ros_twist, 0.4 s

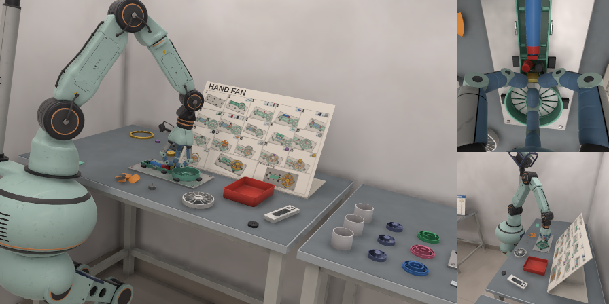R 314 -183 34, -11 14 -98, 85 -50 -16, 14, tips 0 -16 132, 14 9 133, -11 7 131. Base. Camera -1092 -1137 646, 84 44 -30, 49 -87 9

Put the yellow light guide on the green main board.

twist: {linear: {x: 0.006, y: -0.005, z: -0.003}, angular: {x: 0.00, y: 0.00, z: 0.00}}
gripper: {position: 0.011}
thumb: {thumb_x: 0.000, thumb_y: 0.000, thumb_z: 0.000}
index: {index_x: 0.000, index_y: 0.000, index_z: 0.000}
middle: {middle_x: 0.000, middle_y: 0.000, middle_z: 0.000}
cmd_vel: {linear: {x: 0.000, y: 0.000}, angular: {z: 0.000}}
